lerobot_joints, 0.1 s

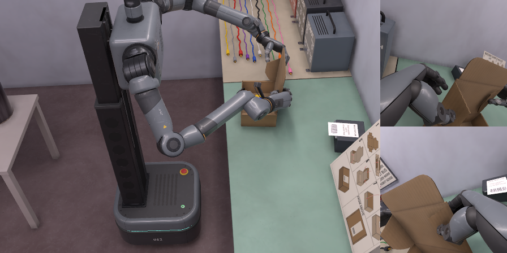R joints 15 36 -25 107 60 -34 52, 610 -66 963, 5 90 -42, 100 -5 0, 2, tips 16 38 122, 24 57 124, 6 56 123, -13 54 121. L joints 34 63 -43 100 110 -26 30, 618 126 970, -10 -88 -46, -99 8 6, 43, tips 17 -15 124, 26 -75 125, 6 -75 125, -15 -74 121. Torso joints 683. Base. Camera 350 -1507 2181, -6 72 -69, 100 2 -7
{"right_j1.pos": 14.8, "right_j2.pos": 35.6, "right_j3.pos": -24.7, "right_j4.pos": 107.3, "right_j5.pos": 60.5, "right_j6.pos": -34.2, "right_j7.pos": 52.4, "right_grip.pos": 2, "right_thumb_x.pos": 16.4, "right_thumb_y.pos": 38.0, "right_thumb_z.pos": 122.3, "right_index_x.pos": 24.4, "right_index_y.pos": 57.0, "right_index_z.pos": 124.0, "right_middle_x.pos": 5.6, "right_middle_y.pos": 55.6, "right_middle_z.pos": 123.5, "right_ring_x.pos": -13.2, "right_ring_y.pos": 53.7, "right_ring_z.pos": 121.0, "left_j1.pos": 34.0, "left_j2.pos": 63.1, "left_j3.pos": -43.2, "left_j4.pos": 100.3, "left_j5.pos": 109.8, "left_j6.pos": -26.2, "left_j7.pos": 30.5, "left_grip.pos": 45, "left_thumb_x.pos": 16.8, "left_thumb_y.pos": -14.8, "left_thumb_z.pos": 123.7, "left_index_x.pos": 26.0, "left_index_y.pos": -74.6, "left_index_z.pos": 124.9, "left_middle_x.pos": 5.6, "left_middle_y.pos": -74.7, "left_middle_z.pos": 124.6, "left_ring_x.pos": -15.0, "left_ring_y.pos": -74.5, "left_ring_z.pos": 121.2, "t1.pos": 683.3, "forward.pos": 0.0, "left.pos": 0.0, "turn_left.pos": 0.0}

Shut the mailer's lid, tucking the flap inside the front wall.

{"right_j1.pos": 14.9, "right_j2.pos": 35.5, "right_j3.pos": -24.8, "right_j4.pos": 107.2, "right_j5.pos": 60.4, "right_j6.pos": -34.2, "right_j7.pos": 52.4, "right_grip.pos": 0, "right_thumb_x.pos": 22.0, "right_thumb_y.pos": 71.6, "right_thumb_z.pos": 104.7, "right_index_x.pos": 22.4, "right_index_y.pos": 35.4, "right_index_z.pos": 113.7, "right_middle_x.pos": 5.6, "right_middle_y.pos": 47.5, "right_middle_z.pos": 119.7, "right_ring_x.pos": -13.2, "right_ring_y.pos": 49.7, "right_ring_z.pos": 119.7, "left_j1.pos": 39.8, "left_j2.pos": 67.2, "left_j3.pos": -45.5, "left_j4.pos": 101.1, "left_j5.pos": 104.2, "left_j6.pos": -28.9, "left_j7.pos": 35.6, "left_grip.pos": 39, "left_thumb_x.pos": 16.8, "left_thumb_y.pos": -19.7, "left_thumb_z.pos": 123.6, "left_index_x.pos": 26.4, "left_index_y.pos": -73.9, "left_index_z.pos": 124.8, "left_middle_x.pos": 5.6, "left_middle_y.pos": -74.2, "left_middle_z.pos": 124.6, "left_ring_x.pos": -15.3, "left_ring_y.pos": -73.7, "left_ring_z.pos": 121.2, "t1.pos": 683.3, "forward.pos": 0.0, "left.pos": 0.0, "turn_left.pos": 0.0}
